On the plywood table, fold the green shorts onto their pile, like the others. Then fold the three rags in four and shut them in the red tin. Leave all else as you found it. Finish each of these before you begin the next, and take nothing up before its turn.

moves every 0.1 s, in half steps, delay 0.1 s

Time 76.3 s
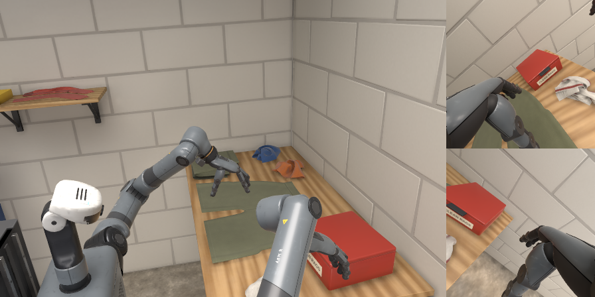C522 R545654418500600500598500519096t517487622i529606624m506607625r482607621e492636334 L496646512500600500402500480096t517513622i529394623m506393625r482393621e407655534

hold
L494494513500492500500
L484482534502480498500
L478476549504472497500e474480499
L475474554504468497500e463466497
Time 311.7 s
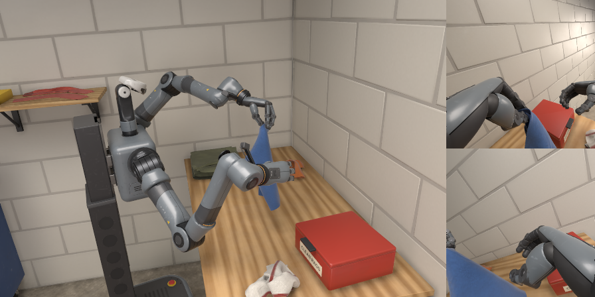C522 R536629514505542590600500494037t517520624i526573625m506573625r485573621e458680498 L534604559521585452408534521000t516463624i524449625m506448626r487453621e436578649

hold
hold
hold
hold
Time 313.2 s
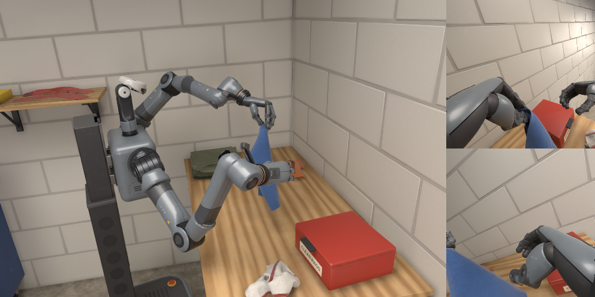C522 R536629514505542590600500494037t517520624i526573625m506573625r485573621e458680498 L534604559521585452408534521000t516463624i524449625m506448626r487453621e436578649

hold
hold
hold
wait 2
R498498518498504500500t500498500i500502500m500502500r500502500 L504500512500492500500
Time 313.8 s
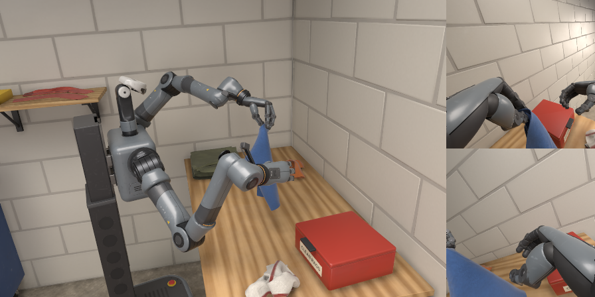C522 R536629514505542590600500494037t517520624i526573625m506573625r485573621e458680498 L534604559521585452408534521000t516463624i524449625m506448626r487453621e436578649

R497494537496506501500t500493500i501507500m500507500r499507500 L507500523500484500500
R494492547496508501500 L506500529500482500500e474474489
R494492547496508501500 L506502531500480500500e474474487
R496494545496508501500 L508500529502480500500
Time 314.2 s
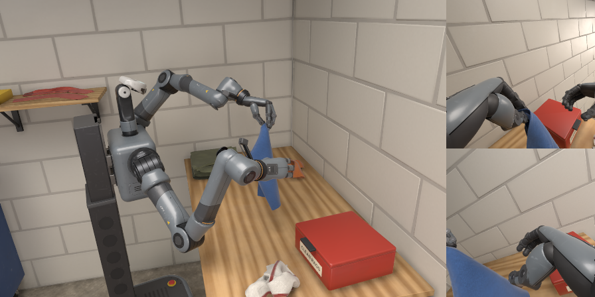C522 R535628522509545589599500490048t517515624i526579625m506580625r485579621e457682499 L536604564526585454407534511000t516463624i524449625m506448626r487453621e431573648

R496494543496508501500 L510502529502480500500
R496492543496508501500 L510502529500482500500
R496492545496508501500 L508500529500482500500
R496492545496508501500 L508500529500480500500
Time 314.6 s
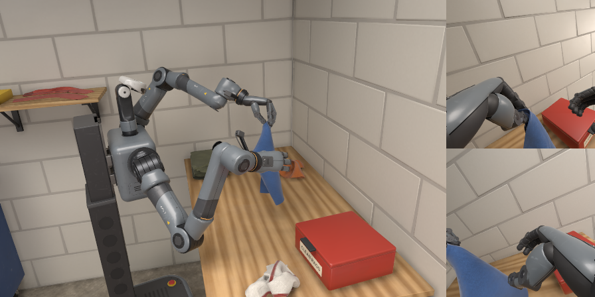C522 R535627531514548587599500483050t517514624i527580625m506580625r484580621e456682500 L538604570532585459406534498000t516463624i524449625m506448626r487453621e428570646

R496494543496508501500 L508500527500480500500
R496494543496508501500 L508502527502480500500
R494496543496508501500 L508502529502480500500e488490485
R492498545496510501500 L508502527500482500500e488492485
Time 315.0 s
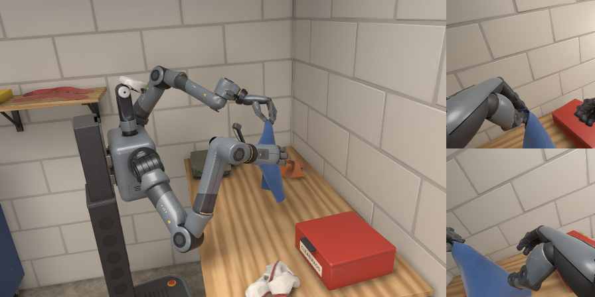C522 R534626540519550584597500478050t517514624i527580625m506580625r484580621e457682500 L540604576538585464408535484000t516463624i524449625m506448626r487453621e425568644

R490500544496512501500 L508502527500482500500
R490500544496512501500 L508500527500482500500
R492502543496510501500 L508500529500480500500
R492502543496510503500 L508500527500480500500
